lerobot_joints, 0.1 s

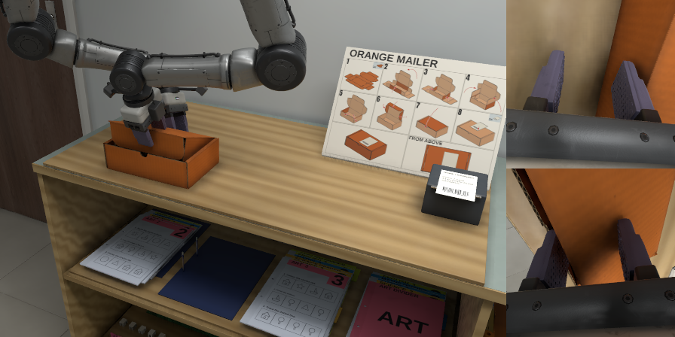R joints 27 17 -110 111 1 -93 18, 161 -4 921, 34 0 -94, 94 1 34, 51. L joints 16 18 -58 80 52 -70 -45, 320 32 854, -26 -37 -89, -96 0 28, 50. Torso joints 606. Base. Camera -733 -668 1404, 81 36 -47, 41 -91 2
{"right_j1.pos": 26.7, "right_j2.pos": 16.8, "right_j3.pos": -109.6, "right_j4.pos": 111.2, "right_j5.pos": 0.7, "right_j6.pos": -93.0, "right_j7.pos": 18.4, "right_grip.pos": 54, "left_j1.pos": 16.2, "left_j2.pos": 17.9, "left_j3.pos": -57.9, "left_j4.pos": 80.3, "left_j5.pos": 51.6, "left_j6.pos": -69.8, "left_j7.pos": -44.9, "left_grip.pos": 53, "t1.pos": 606.3, "forward.pos": 0.0, "left.pos": 0.0, "turn_left.pos": 0.0}

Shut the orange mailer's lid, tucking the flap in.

{"right_j1.pos": 26.5, "right_j2.pos": 16.5, "right_j3.pos": -111.1, "right_j4.pos": 109.5, "right_j5.pos": -1.6, "right_j6.pos": -92.2, "right_j7.pos": 19.7, "right_grip.pos": 53, "left_j1.pos": 16.1, "left_j2.pos": 18.0, "left_j3.pos": -57.9, "left_j4.pos": 80.4, "left_j5.pos": 51.6, "left_j6.pos": -69.6, "left_j7.pos": -44.9, "left_grip.pos": 53, "t1.pos": 606.5, "forward.pos": 0.0, "left.pos": -0.1, "turn_left.pos": 0.0}
